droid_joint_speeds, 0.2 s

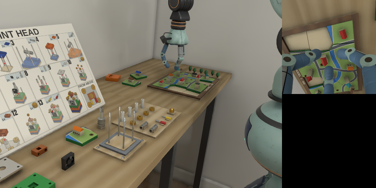R joints 19 21 113 4 39 20, 406 -147 106, 0 0 -100, 74 -67 0, 32, tips 0 -24 146, 21 12 147, -21 12 146. Torso joints 269. Base. Camera 10 850 380, 45 -82 -36, -86 -50 7

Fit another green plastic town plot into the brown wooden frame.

[-0.21, 0.26, -0.54, -0.02, 0.29, -1.16, 0.78, 0.000, 0.000, 0.000, 0.000, 0.000, 0.000, 0.000, 0.000, 0.000, 0.000, 0.000, 0.000, 0.00]
